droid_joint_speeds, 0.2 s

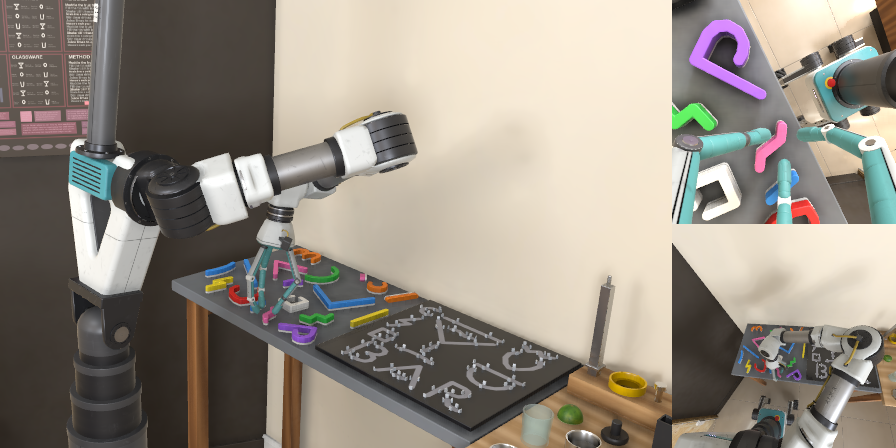R joints -62 147 54 117 -73 65 128, 363 -77 34, -19 -1 -98, -54 83 10, 34, tips 0 -24 199, 20 11 200, -20 12 200. Torso joints 267. Base. Camera -766 -1399 833, 67 66 -32, 71 -70 5

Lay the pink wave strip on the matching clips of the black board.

[-0.15, -0.01, 0.02, -0.05, -0.13, -0.01, 0.02, 0.86, 0.000, 0.009, -0.004, -0.005, -0.003, 0.000, 0.000, 0.000, 0.000, 0.004, 0.000, 0.000, 0.00]
